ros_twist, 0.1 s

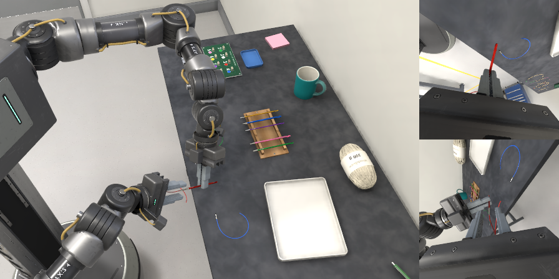R 513 165 150, 35 74 -57, -3 -60 -80, 28. L 545 239 102, 14 -49 -86, 93 -22 28, 3. Camera 857 -299 1081, -29 55 -78, 90 44 -3

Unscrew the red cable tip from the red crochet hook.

right_twist: {linear: {x: 0.000, y: 0.000, z: 0.000}, angular: {x: 0.00, y: 0.00, z: 0.00}}
right_gripper: {position: 0.003}
left_twist: {linear: {x: 0.000, y: 0.000, z: 0.000}, angular: {x: 0.00, y: 0.00, z: 0.00}}
left_gripper: {position: 0.000}
